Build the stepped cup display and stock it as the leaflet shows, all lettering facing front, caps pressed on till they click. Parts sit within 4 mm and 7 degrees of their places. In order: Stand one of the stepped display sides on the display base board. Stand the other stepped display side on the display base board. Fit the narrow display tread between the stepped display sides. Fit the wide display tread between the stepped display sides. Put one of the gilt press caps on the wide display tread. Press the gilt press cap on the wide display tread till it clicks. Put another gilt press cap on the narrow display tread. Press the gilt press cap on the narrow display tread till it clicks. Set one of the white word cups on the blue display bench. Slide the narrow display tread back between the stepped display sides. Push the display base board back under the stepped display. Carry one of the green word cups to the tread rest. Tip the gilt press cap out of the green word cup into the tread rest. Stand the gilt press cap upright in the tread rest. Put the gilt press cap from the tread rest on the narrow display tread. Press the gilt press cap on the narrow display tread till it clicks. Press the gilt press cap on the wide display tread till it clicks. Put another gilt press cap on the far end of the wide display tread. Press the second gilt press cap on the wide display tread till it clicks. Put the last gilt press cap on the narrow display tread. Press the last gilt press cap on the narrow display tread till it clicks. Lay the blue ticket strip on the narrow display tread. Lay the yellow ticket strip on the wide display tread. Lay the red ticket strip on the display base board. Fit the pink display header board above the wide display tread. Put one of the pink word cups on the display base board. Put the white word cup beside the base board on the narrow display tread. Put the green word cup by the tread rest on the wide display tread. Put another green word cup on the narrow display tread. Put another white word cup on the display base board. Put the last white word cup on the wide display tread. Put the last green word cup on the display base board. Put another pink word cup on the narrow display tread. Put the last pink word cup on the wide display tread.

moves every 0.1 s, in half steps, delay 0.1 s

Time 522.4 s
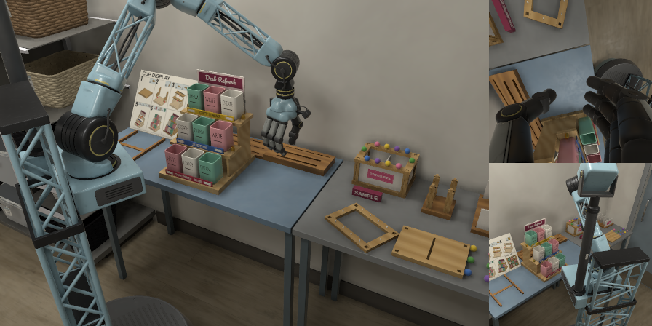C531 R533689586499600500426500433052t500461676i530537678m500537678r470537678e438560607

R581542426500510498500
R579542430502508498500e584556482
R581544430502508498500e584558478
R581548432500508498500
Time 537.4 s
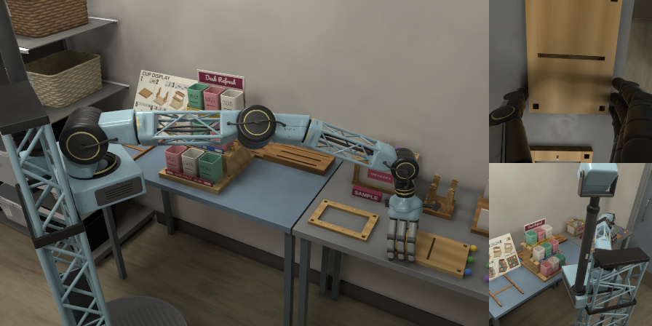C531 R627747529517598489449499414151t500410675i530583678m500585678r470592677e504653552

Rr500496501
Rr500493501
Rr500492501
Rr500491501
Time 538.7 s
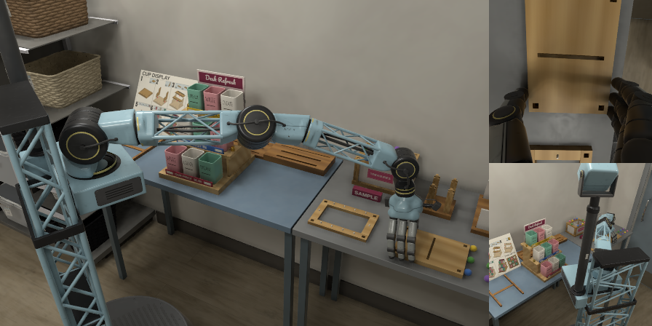C531 R627747530517598488449499414149t500411676i530582678m500584678r470584676e504653552

hold
Rm500490502r500485503
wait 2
R501506504
R497506508
R492504515
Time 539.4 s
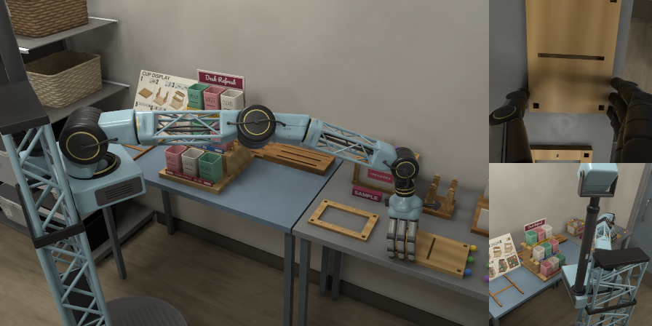C531 R627747530517598488449499414147t500413677i530581678m500583678r470583677e504653553

R487504522
R482504527e495468549
R480504531
R480504531
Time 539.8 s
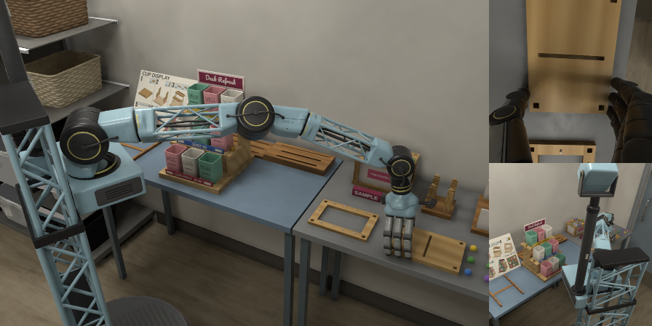C531 R625747533517598488449499414147t500413677i530581678m500583678r470583677e503647559

R482504529
R483504525
R487504520
R492504513
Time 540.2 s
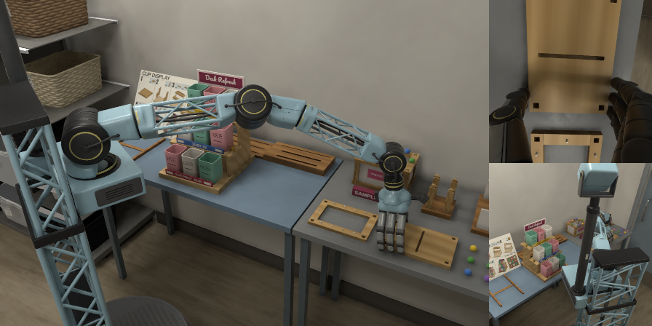C531 R621747539517598488449499414147t500413677i530581678m500583678r470583677e502642568

R495504509
hold
hold
hold
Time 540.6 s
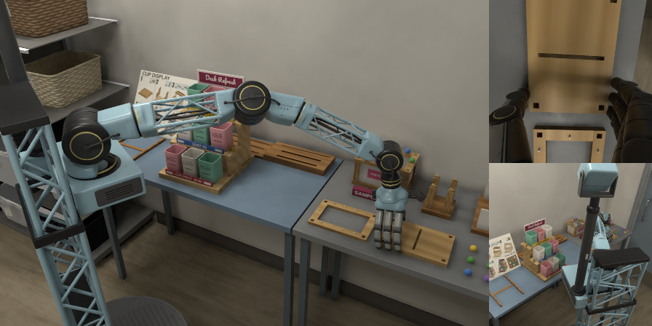C531 R620747541517598488449499414147t500413677i530581678m500583678r470583677e501641570

R500504498t500508502i500496501m500495501r500493502
R502504498t500499500i500500501m500499500r500500501
Ri500501500m500501500r500501500
R499504496i500501500r500501500
R499504496t500500501i500501500m500501501r500501500
Ri500501500m500501500r500501500
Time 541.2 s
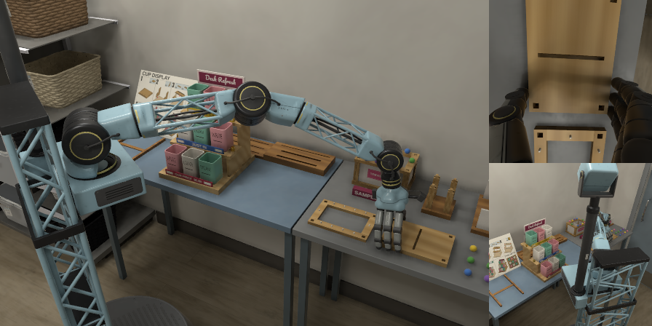C531 R620747541517598488449499414151t500410676i530582678m500584678r470584677e501641570

Rt500496499i500505500m500505500r500505500
Rt500491496i500510498m500508498r500511499
Ri500509498m500508498r500511499
Rt500495498r500508499
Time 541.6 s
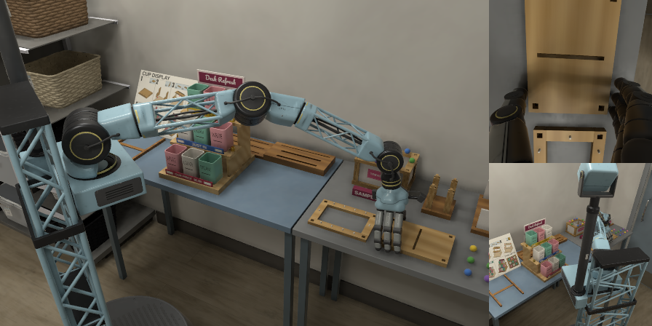C531 R620747541517598489448499414152t500405675i530590677m500591677r470593676e501641569

Rt500500499
Rt500503501i500500501m500499500r500499501
Rt500500499i500503498m500502499r500501499
Rt500494497i500506496m500506497r500504497
Rt500491494i500509493m500510494r500507494
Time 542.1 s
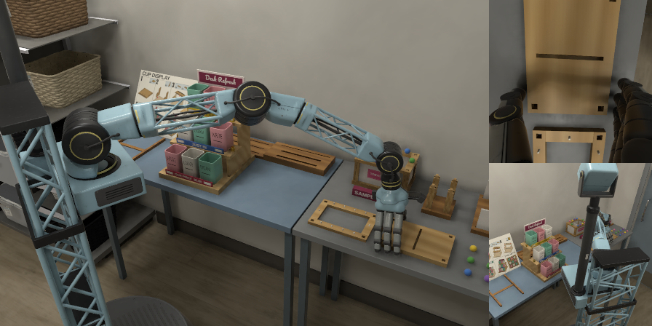C531 R620747541517598489448500414152t500404674i530594677m500593676r470598675e501641569

Rt500488492i500512492m500511492r500510491
R500498500t500488491i500512491m500512491r500510491
Rt500487490i500513492m500513491r500510492
Rt500487490i500513492m500513492r500511493
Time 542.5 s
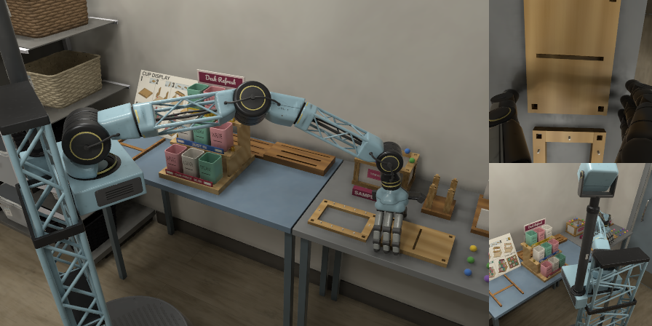C531 R620747541518598489448500414152t500393667i530605668m500605669r470607667e501641569

Rt500490492i500510494m500510494r500509495
hold
hold
hold
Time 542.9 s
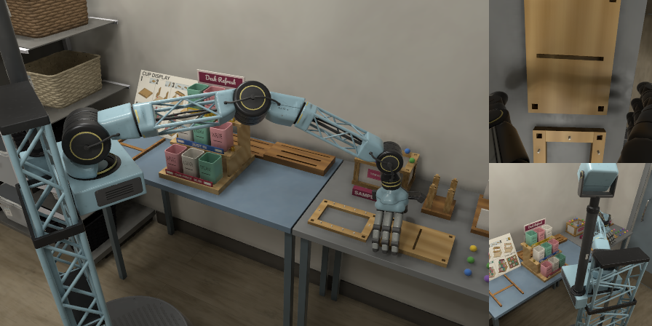C531 R620747541518598489448500414152t500381657i530618660m500618660r470619660e501640569

hold
R500498500
R500496500
R500482500
R500464500
